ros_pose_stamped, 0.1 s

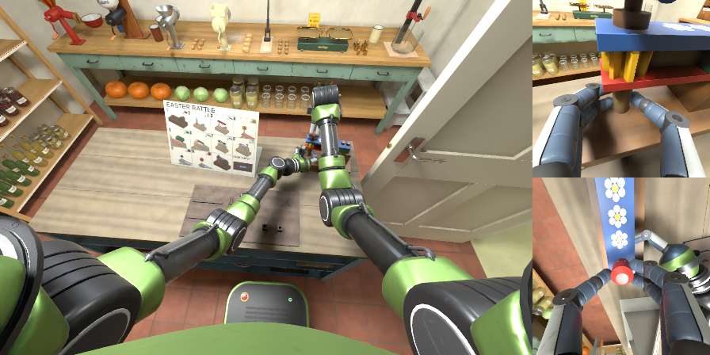R 743 -164 187, 0 0 -100, -99 17 0, 23, tips 0 -21 146, 12 19 147, -12 20 147. L 736 -161 77, 85 -40 -34, -43 -91 0, 19, tips 0 19 145, 12 -18 146, -12 -17 145. Base. Camera 105 3 820, 54 3 -84, 6 -100 0
right_pose: {position: {x: 0.7428, y: -0.1636, z: 0.1875}, orientation: {x: -0.643, y: 0.766, z: 0.000, w: 0.000}}
right_gripper: {position: 0.0231}
right_thumb: {thumb_x: 0.0000, thumb_y: -0.0208, thumb_z: 0.1456}
right_index: {index_x: 0.0115, index_y: 0.0191, index_z: 0.1468}
right_middle: {middle_x: -0.0115, middle_y: 0.0197, middle_z: 0.1469}
left_pose: {position: {x: 0.7359, y: -0.1614, z: 0.0769}, orientation: {x: 0.799, y: -0.180, z: 0.561, w: 0.123}}
left_gripper: {position: 0.0194}
left_thumb: {thumb_x: 0.0000, thumb_y: 0.0193, thumb_z: 0.1446}
left_index: {index_x: 0.0115, index_y: -0.0176, index_z: 0.1455}
left_middle: {middle_x: -0.0115, middle_y: -0.0169, middle_z: 0.1454}
base: {forward: 0.0000, left: 0.0000, turn_left: 0.000}

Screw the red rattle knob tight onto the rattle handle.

right_pose: {position: {x: 0.7430, y: -0.1641, z: 0.1875}, orientation: {x: -0.609, y: 0.793, z: 0.001, w: 0.000}}
right_gripper: {position: 0.0076}
right_thumb: {thumb_x: 0.0000, thumb_y: -0.0178, thumb_z: 0.1446}
right_index: {index_x: 0.0115, index_y: 0.0171, index_z: 0.1465}
right_middle: {middle_x: -0.0115, middle_y: 0.0177, middle_z: 0.1459}
left_pose: {position: {x: 0.7358, y: -0.1612, z: 0.0770}, orientation: {x: 0.799, y: -0.180, z: 0.561, w: 0.123}}
left_gripper: {position: 0.0043}
left_thumb: {thumb_x: 0.0000, thumb_y: 0.0012, thumb_z: 0.1376}
left_index: {index_x: 0.0115, index_y: -0.0008, index_z: 0.1386}
left_middle: {middle_x: -0.0115, middle_y: -0.0020, middle_z: 0.1395}
